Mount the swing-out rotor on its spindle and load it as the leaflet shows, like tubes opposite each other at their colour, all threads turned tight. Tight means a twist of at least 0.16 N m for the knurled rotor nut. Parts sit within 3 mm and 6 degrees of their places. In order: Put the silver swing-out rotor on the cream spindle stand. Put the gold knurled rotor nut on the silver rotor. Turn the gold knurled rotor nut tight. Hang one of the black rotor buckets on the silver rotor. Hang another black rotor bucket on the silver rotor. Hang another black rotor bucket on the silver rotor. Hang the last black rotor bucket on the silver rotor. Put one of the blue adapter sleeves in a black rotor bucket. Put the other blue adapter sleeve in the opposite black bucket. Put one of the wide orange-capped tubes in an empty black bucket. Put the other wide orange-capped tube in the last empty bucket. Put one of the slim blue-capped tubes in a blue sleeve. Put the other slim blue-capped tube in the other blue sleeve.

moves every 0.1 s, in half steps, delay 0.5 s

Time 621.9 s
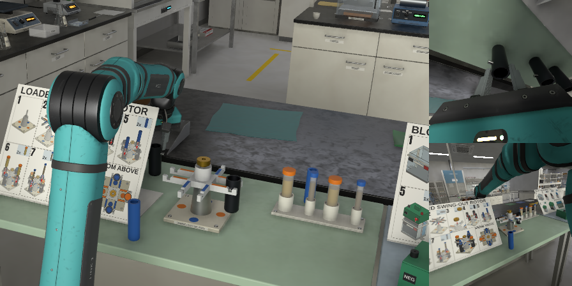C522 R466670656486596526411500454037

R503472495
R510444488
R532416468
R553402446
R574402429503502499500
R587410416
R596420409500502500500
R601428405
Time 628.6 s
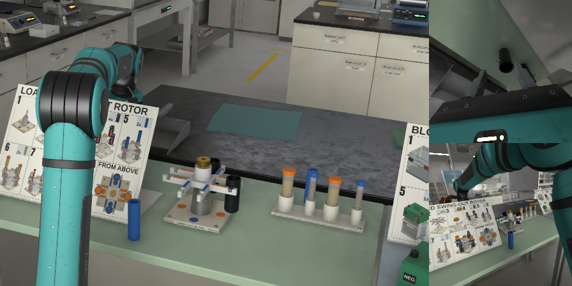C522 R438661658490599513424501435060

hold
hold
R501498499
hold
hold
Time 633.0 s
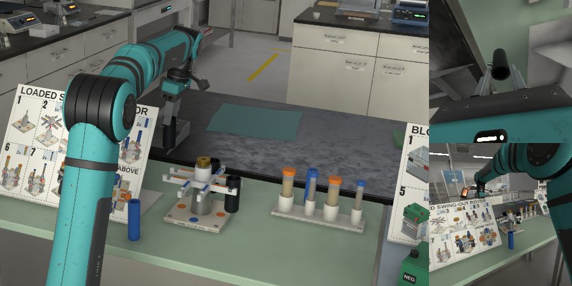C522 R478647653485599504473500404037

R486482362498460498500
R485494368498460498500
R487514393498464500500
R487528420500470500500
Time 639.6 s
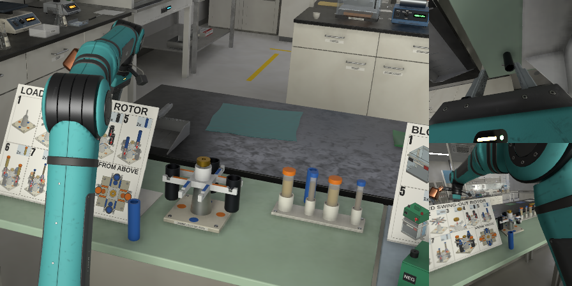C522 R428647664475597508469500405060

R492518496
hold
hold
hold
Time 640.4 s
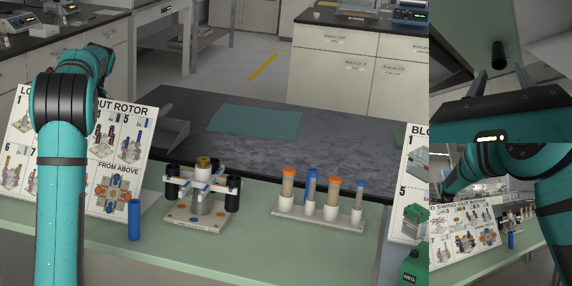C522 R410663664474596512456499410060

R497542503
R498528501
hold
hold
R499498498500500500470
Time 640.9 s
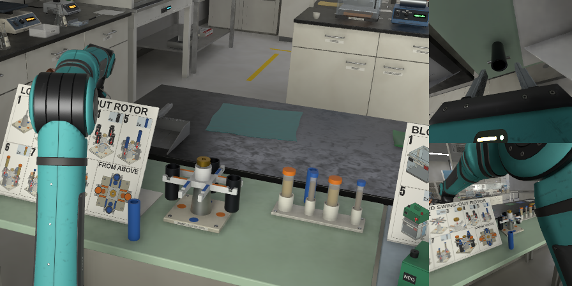C522 R410664664474596512456499410060

hold
hold
hold
hold
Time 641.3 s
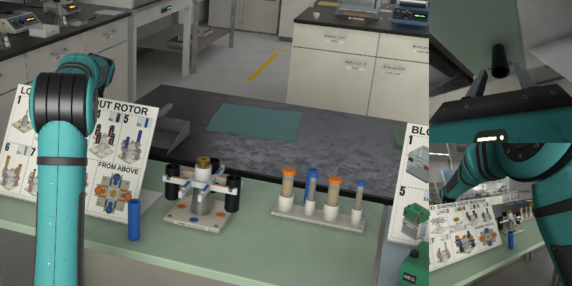C522 R409670664473595513455500411060

hold
R501498497500500500490
hold
hold
R504498499
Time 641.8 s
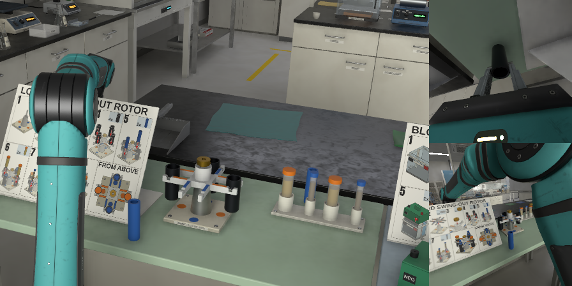C522 R409670664473595513455500411037

hold
R502498499
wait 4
R501470497500504500500
R506440498500508500500
R521400494502520499500
R541378490502530499500
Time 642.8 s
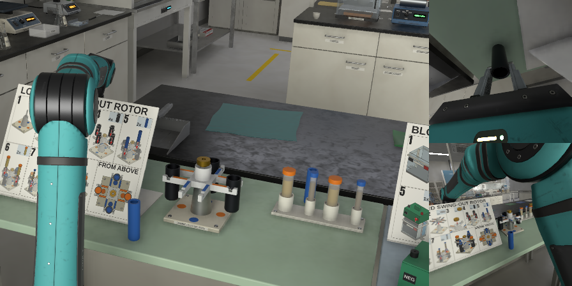C522 R409670664473596513455500410037

R570374485502538499500
R595386480500540500500
R619406475500540500500
R636426471500540500500
R644444468500538500500
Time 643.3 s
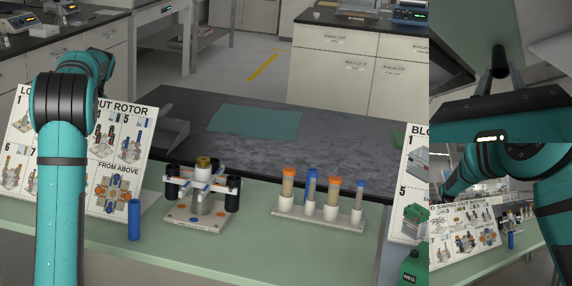C522 R410664664474596514452500412037

R649456466502538499500
R651466465501536499500
R652468461501536499500
R648468452500538500500
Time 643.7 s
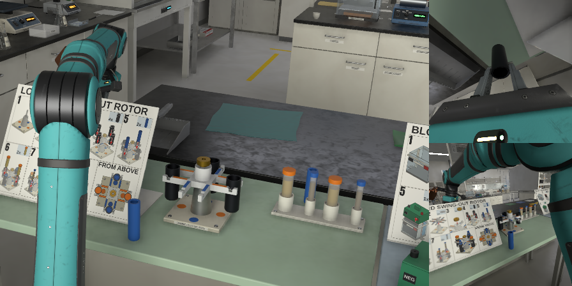C522 R423646662477596519435500424037

R644468441498538499500
R634466423498540499500
R623466407499540497500
R607466389499542497500
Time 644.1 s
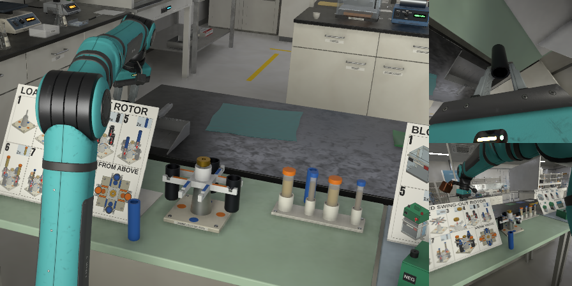C522 R446638657482595524421500439037

R590464373501540498500
R570466361501540498500
R555468354501538498500
R542470349499536497500
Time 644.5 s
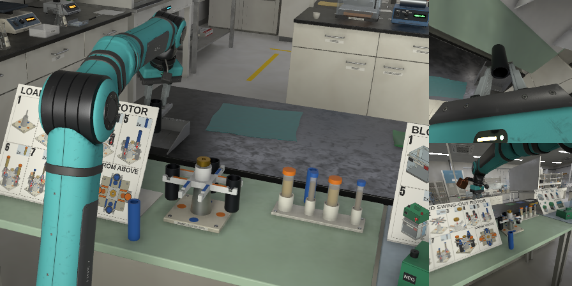C522 R468634649486595527410499456037

R534472347498536499500
R530476347498536500500
R529484347500536500500
R528502352500538500500
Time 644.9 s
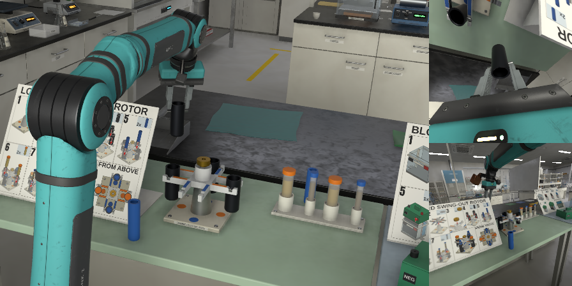C522 R484629631493595529403500477037

R524522361500538498500
R523552380498538498500
R517576405498534498500
R511588435498528500500
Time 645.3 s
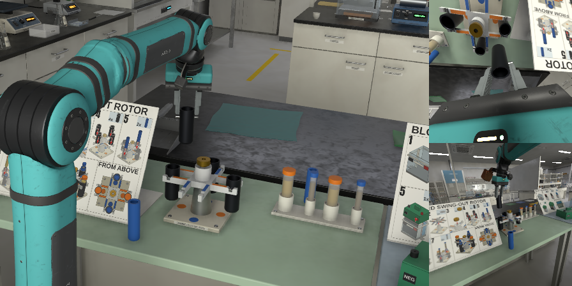C522 R491624608499595530400500497037

R507584461500522500500
R503560479500514500500
hold
hold
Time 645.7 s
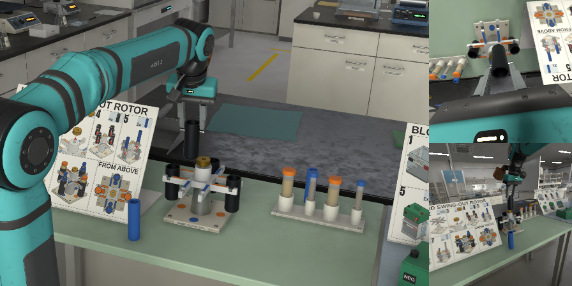C522 R495625589504595530401500515037

R499502496
hold
hold
hold
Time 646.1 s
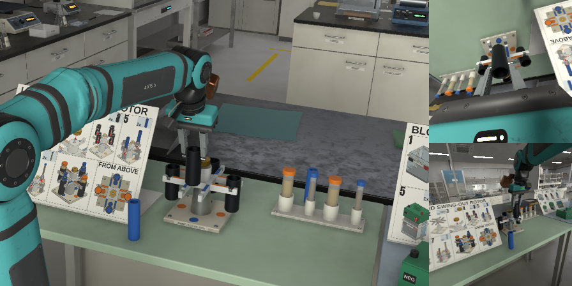C522 R497639579509595528405500530037

hold
hold
R498496499
hold
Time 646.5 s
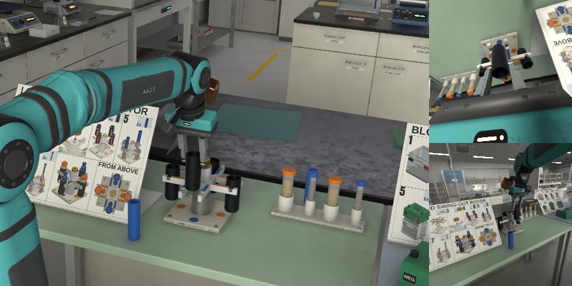C522 R497641578509595528405500532037

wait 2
R500508498
R498522500500498500500
R498540500
R498552500
R500560498
R499564496
R499562496
R497560497
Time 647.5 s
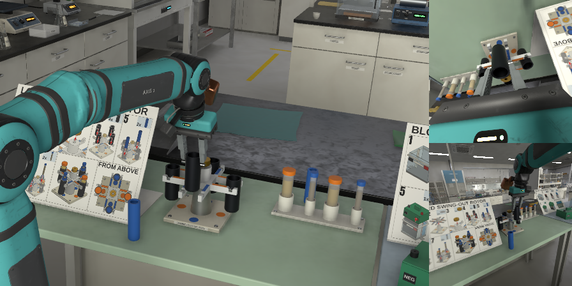C522 R496643578509595528405500532037

R498550498
R500538498
R500522498
hold
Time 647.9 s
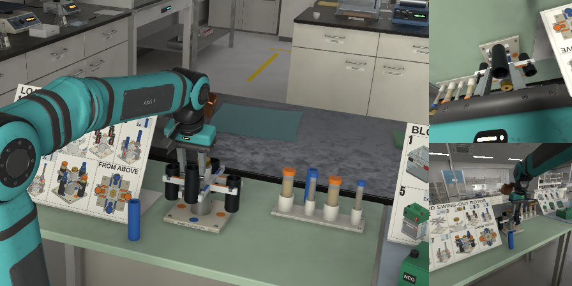C522 R496652579509596528405500531037

hold
hold
hold
R500498498500500498517
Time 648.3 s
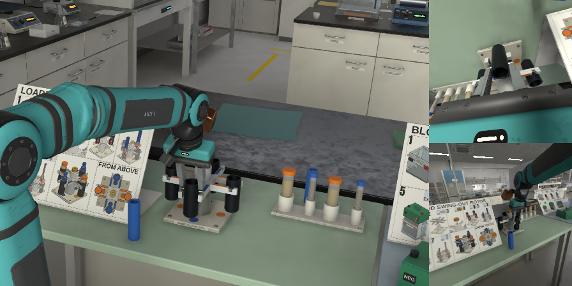C522 R496660579509596528405500531037

hold
hold
R500498498500500500500
hold
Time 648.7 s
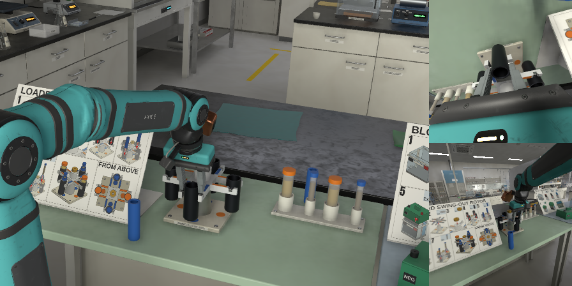C522 R496662579509595528405500531037

R500494498
R495484497
R490466494
R469458482
R437462467502500500500
R407474454502500500497
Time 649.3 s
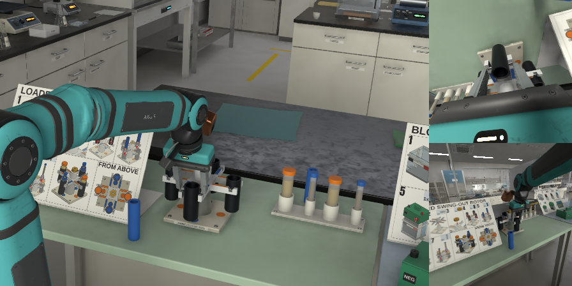C522 R496662579510595528405500531054

R387488444504500499500
R380496441
R380506441
R392514447502500500500
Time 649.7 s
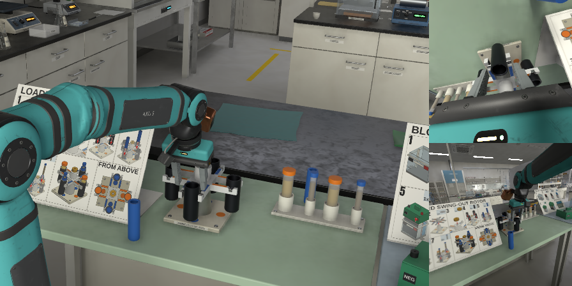C522 R496659578509596528405500531054

R412524456
R440526469
R465518483502500502500
R484508491
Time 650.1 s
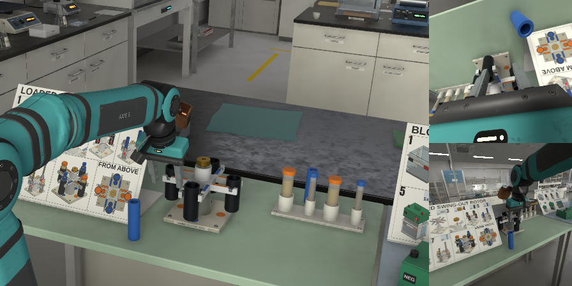C522 R482656572510595529405501531051

hold
hold
hold
R502514502
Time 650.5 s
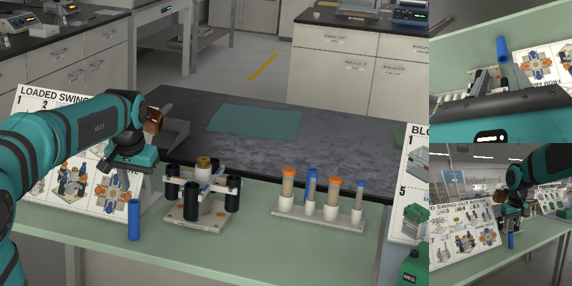C522 R465659563511595530405501531051

R503528505498498500500
R504538509
R502538510
R501526506
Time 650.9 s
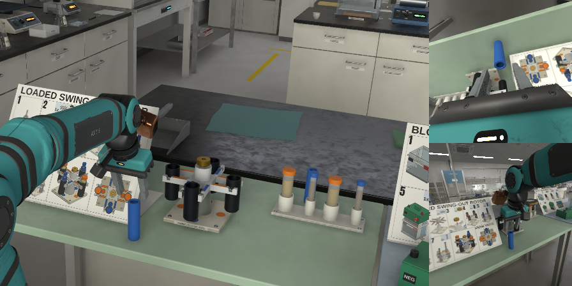C522 R463660563511594531405500531051

hold
hold
R500502498500500502471
hold
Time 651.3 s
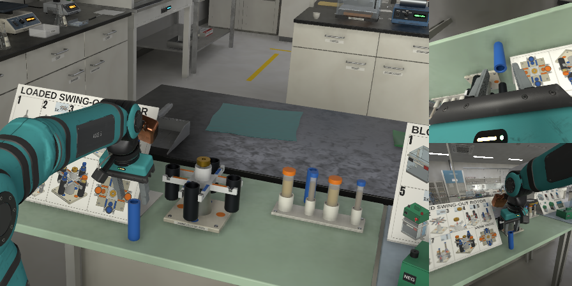C522 R463663563510595530405500531051

hold
hold
hold
R500498498500500500493
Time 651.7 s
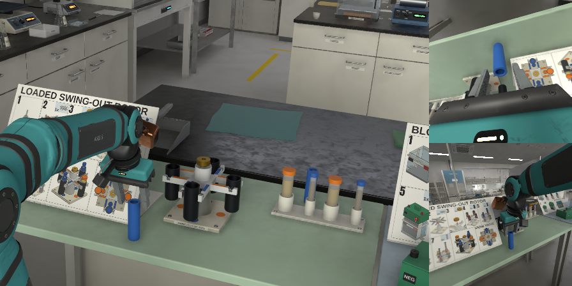C522 R463667564510595530405500531051

hold
R500498498500500500504
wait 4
R502474498
R502448500
R502410502
R503384505
R506370517
R513366530
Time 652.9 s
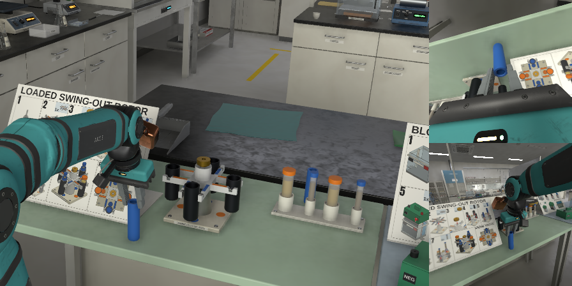C522 R463667564510595530405500531028

R522378555
R531394577500502500500
R540426600
R548454616
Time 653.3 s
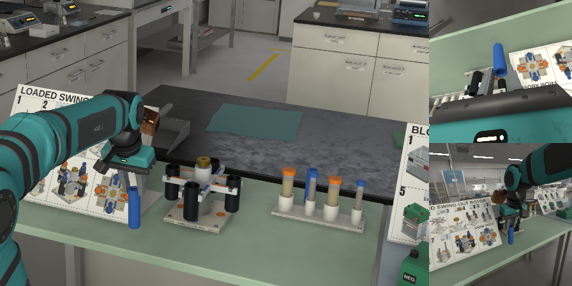C522 R463656565510595530405500531028

R558478622
R568490622
R581494615
R594496606
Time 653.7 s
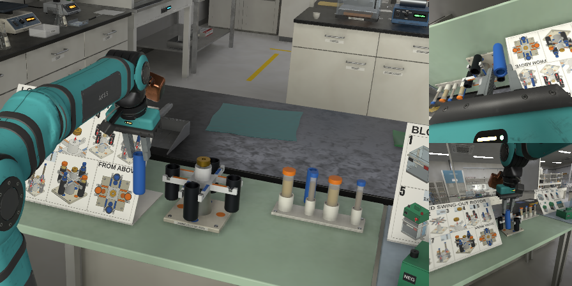C522 R466637572509595530405500531028

R606496595
R614498585
R616500576500502498500
R614504567
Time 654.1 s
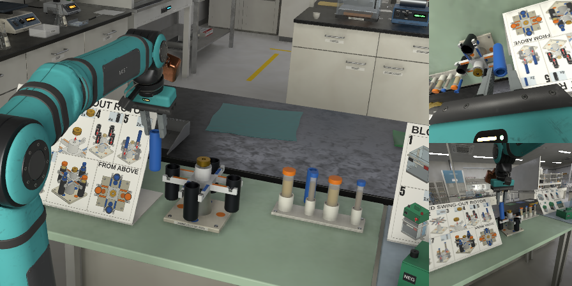C522 R474631590509595530405500531028

R597514556
R575522542
R547518526
R523510511
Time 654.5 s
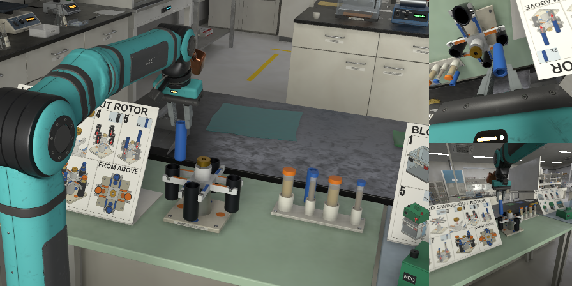C522 R490631606509595530405499531028

hold
hold
hold
R496508499502500501500
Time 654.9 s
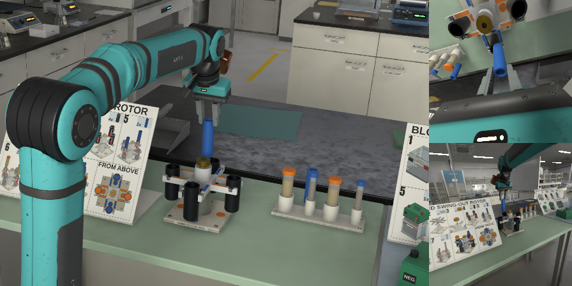C522 R506633616510595529405500532028

R496518499
R496534499
R496546499
R498554499
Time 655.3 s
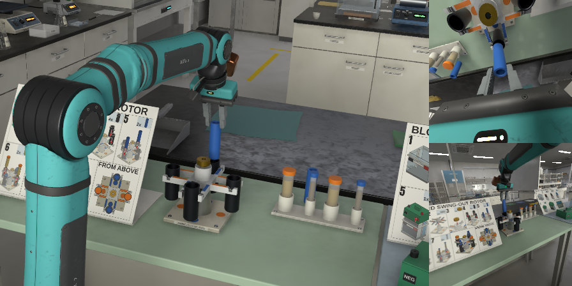C522 R509635618510595530405500532028

R498558499
R499560496
R499560496
R497558497
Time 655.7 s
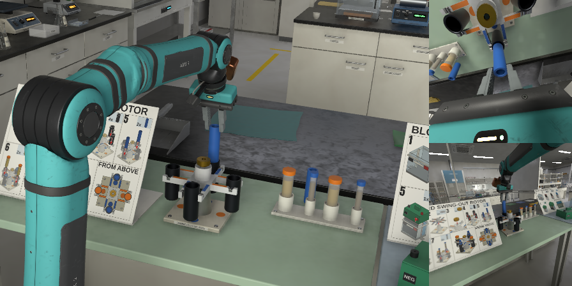C522 R509638618510595530405499532028

R498554499
R498544499
R500532498
R500520498
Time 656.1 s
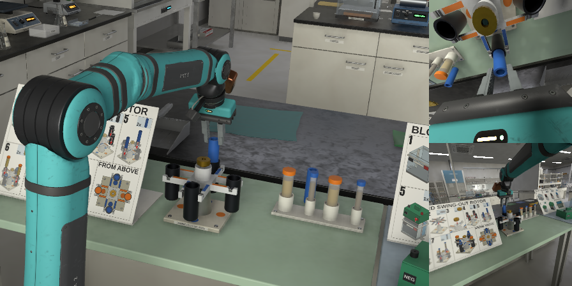C522 R508646618510595531405499532028

hold
R498502499
hold
hold
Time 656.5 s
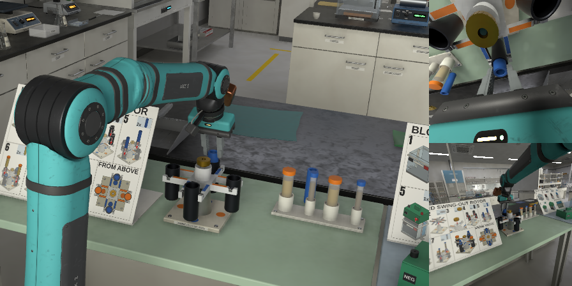C522 R508656618510595531405499532028

R498498499500500500517
hold
hold
hold
hold
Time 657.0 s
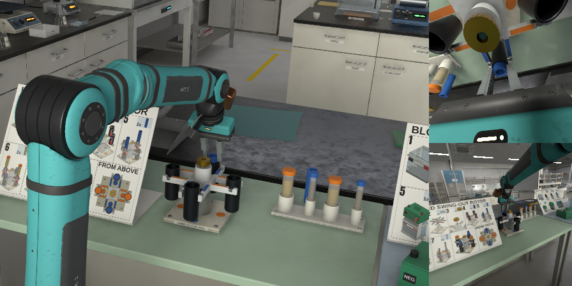C522 R509658618510595531405499532028

hold
hold
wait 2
R500494498
R503480497
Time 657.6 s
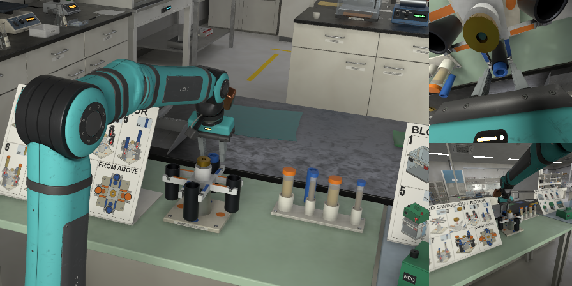C522 R508658618510595530405499532045

R510456500502504500500
R539444501504508499503
R579448504508514498500
R619466506507518496500
R643484508509520496500
R652498508509518495500
R655510506509518495500
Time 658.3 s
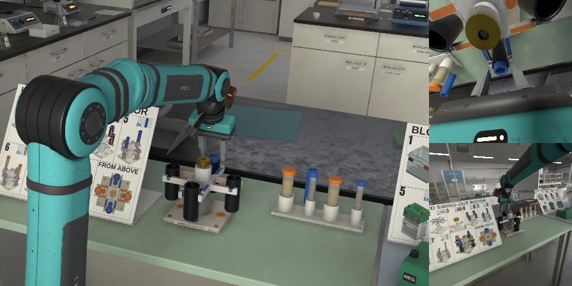C522 R509656618510595531405499533045

R656516506508518493503
R653520507508518493500
R648522508506516493500
R645526506506516493500
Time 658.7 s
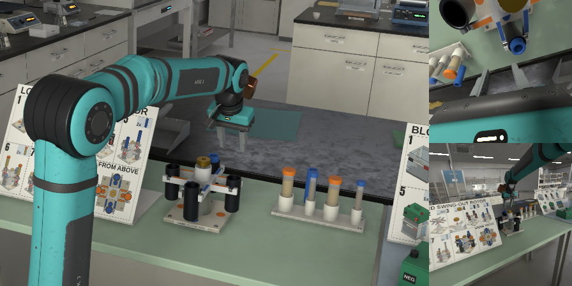C522 R524650619513593533408499540048

R631528505507516495500
R609532504506514495500
R576530502505510496500
R545520500
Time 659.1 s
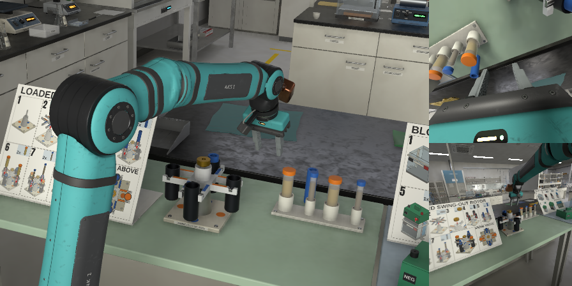C522 R548652621519592536413499549051

hold
hold
hold
hold
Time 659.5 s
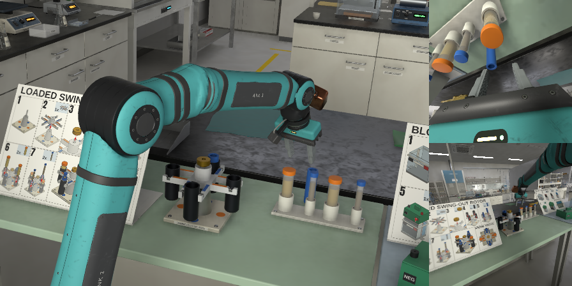C522 R568656622523590537417499555051

R504512503
R505524506502502499500
R506536508
R505538506
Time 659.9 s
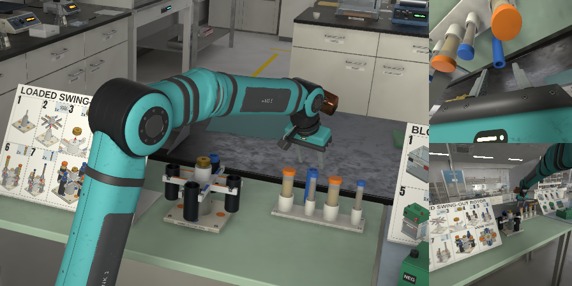C522 R575660622526589537418500558051

R502526504
R501514502499500498500
hold
R499498498500500500471
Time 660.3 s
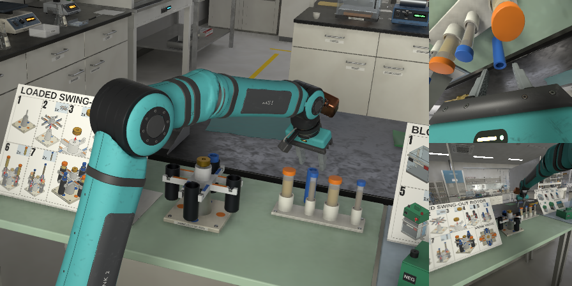C522 R576662623526589537419500558051

R499496498500500500500
hold
hold
hold
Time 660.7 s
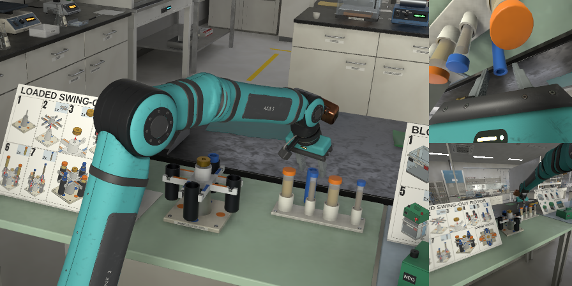C522 R577667624527589537419500558051

R496498497500500500493
hold
R499496498500500500504
R499496498
hold
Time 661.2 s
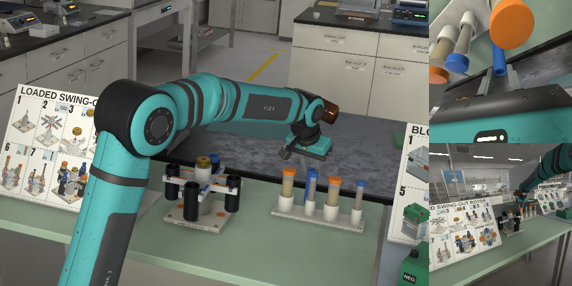C522 R577667624527589537419500558028

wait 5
R496496497
hold
hold
R499470498
R499444498
R495406496502498499500
R490382489
R478366480
